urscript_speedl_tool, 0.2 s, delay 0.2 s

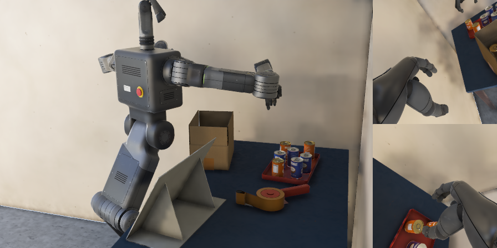R 387 559 2040, 10 99 -6, 44 1 90, 64, tips 15 7 124, 24 86 125, 7 86 125, -10 40 66, -21 39 60. L -13 478 2368, 18 98 -1, -98 18 8, 75, tips 15 -2 124, 24 -92 125, 6 -91 125, -10 -40 66, -21 -39 59. Base. Camera 1592, -1 30 95, 100 4 0

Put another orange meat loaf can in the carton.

speedl(in_tool([-0.234, 0.111, 0.023, 0.07, 0.24, 0.85]), a=5) # right
rq_move(85) # right
set_thumb([0.000, 0.000, 0.000]) # right
set_index([0.000, 0.000, 0.000]) # right
set_middle([0.000, 0.000, 0.000]) # right
set_ring([0.000, 0.000, 0.000]) # right
set_little([0.000, 0.000, 0.000]) # right
speedl(in_tool([0.000, 0.000, 0.000, 0.00, 0.00, 0.00]), a=5) # left
rq_move(56) # left
set_thumb([0.000, 0.000, 0.000]) # left
set_index([0.000, 0.000, 0.000]) # left
set_middle([0.000, 0.000, 0.000]) # left
set_ring([0.000, 0.000, 0.000]) # left
set_little([0.000, 0.000, 0.000]) # left
set_base([0.000, 0.000, 0.00])
